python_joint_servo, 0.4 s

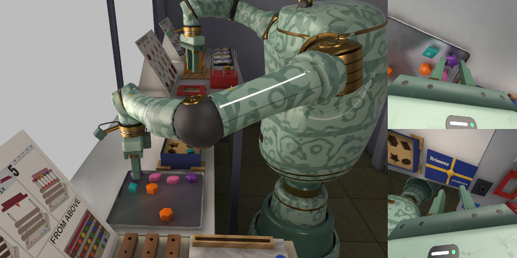R joints 122 66 -103 126 140 -112 66, 380 -281 1072, 0 0 -100, 50 -87 0, 36. L joints 85 32 -91 88 110 -99 97, 522 158 892, 1 0 -100, 17 -99 0, 32. Torso joints 325. Base. Camera 332 873 1367, 4 -90 -43, -100 -3 -1
right.servo_j([2.134, 1.152, -1.795, 2.206, 2.448, -1.957, 1.159])
right.gripper.move(0.036)
left.servo_j([1.487, 0.555, -1.588, 1.535, 1.913, -1.719, 1.688])
left.gripper.move(0.032)
torso.move(0.325)
base.move(0.000, 0.000, 0.000)

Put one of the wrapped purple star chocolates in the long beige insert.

right.servo_j([2.134, 1.154, -1.795, 2.207, 2.448, -1.957, 1.158])
left.servo_j([1.581, 0.558, -1.595, 1.606, 2.018, -1.789, 1.793])
left.gripper.move(0.028)
